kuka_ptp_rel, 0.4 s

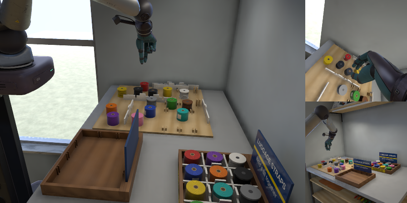R joints 39 51 65 92 -12 48 -66, 536 140 204, 0 0 -100, 12 99 0, 15, tips 15 31 125, 24 62 125, 6 62 126, -10 40 66, -22 39 59. Torso joints 735. Base. Camera 576 -857 455, 1 91 -41, 100 0 2

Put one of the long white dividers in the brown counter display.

PTP_REL {A1 -0.02, A2 -0.07, A3 -0.13, A4 -0.07, A5 0.19, A6 0.06, A7 -0.19}
SET_torso({t1 -35.9})
